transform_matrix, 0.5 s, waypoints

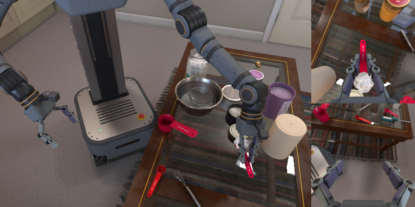R 409 -231 609, 44 42 -79, 79 -60 12, 106. L 692 303 545, 42 -14 -90, -31 -95 0, 18. Camera 964 -143 1249, -64 27 -72, 39 92 0
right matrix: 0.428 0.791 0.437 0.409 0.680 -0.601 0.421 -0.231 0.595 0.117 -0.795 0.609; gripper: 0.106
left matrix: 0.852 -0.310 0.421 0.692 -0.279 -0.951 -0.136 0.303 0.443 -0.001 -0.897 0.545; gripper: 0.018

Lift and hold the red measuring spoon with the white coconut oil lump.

right matrix: 0.225 0.949 0.222 0.471 0.760 -0.313 0.569 -0.160 0.610 0.040 -0.792 0.599; gripper: 0.066
left matrix: 0.769 -0.457 0.447 0.658 -0.392 -0.889 -0.236 0.273 0.505 0.006 -0.863 0.635; gripper: 0.009
